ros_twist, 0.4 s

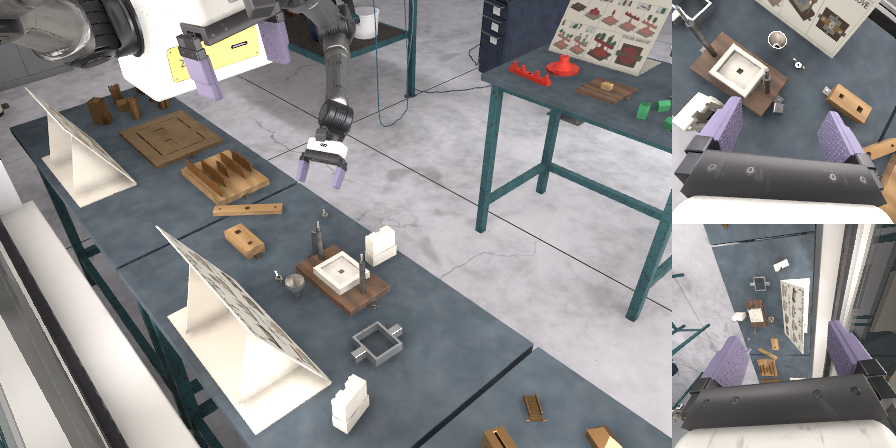R 580 -204 753, 9 10 -99, 9 -99 -9, 94. L 147 191 209, 32 -64 -70, -90 -44 -1, 91. Base. Camera 1165 -517 1016, -64 47 -61, 63 77 -6

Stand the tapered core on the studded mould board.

right_twist: {linear: {x: 0.000, y: 0.000, z: 0.000}, angular: {x: 0.00, y: 0.00, z: 0.00}}
right_gripper: {position: 0.094}
left_twist: {linear: {x: -0.003, y: 0.005, z: -0.191}, angular: {x: 0.00, y: 0.00, z: 0.00}}
left_gripper: {position: 0.044}
cmd_vel: {linear: {x: 0.000, y: 0.000}, angular: {z: 0.000}}
